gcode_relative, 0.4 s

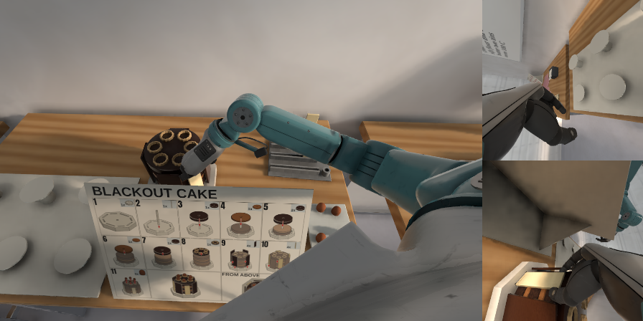R 465 -112 991, 48 13 -87, -25 97 0, 19, tips 15 24 124, 15 71 125, 7 44 63. L 472 410 1052, -14 48 -87, -97 -26 1, 21, tips 15 -22 124, 16 -72 126, 6 -43 74. Base. Head -31 52. Camera 97 -38 1485, 53 -31 -79, -51 -86 0

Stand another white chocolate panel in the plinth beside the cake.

T1 G91 G1 X-0.1 Y-1.2 Z-9.8 A0.4 B0.1 C0.0 S3.9
T2 G91 G1 X0.0 Y0.0 Z0.0 A0.0 B0.0 C0.0 S21.0
